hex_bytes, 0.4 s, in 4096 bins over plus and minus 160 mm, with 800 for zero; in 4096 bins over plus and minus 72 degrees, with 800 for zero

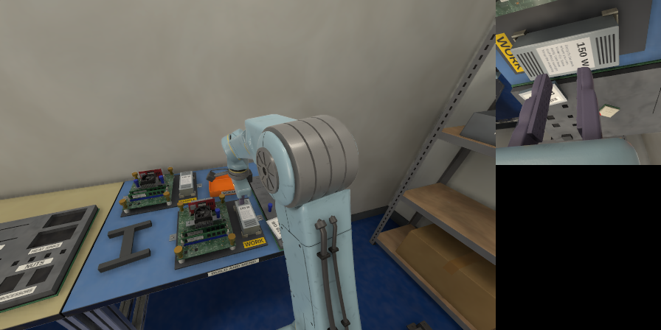R -30 427 482, 0 100 0, -27 0 96, 26. Camera 528, 0 53 85, 100 0 0

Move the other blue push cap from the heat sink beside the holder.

B94800847800800800A2C
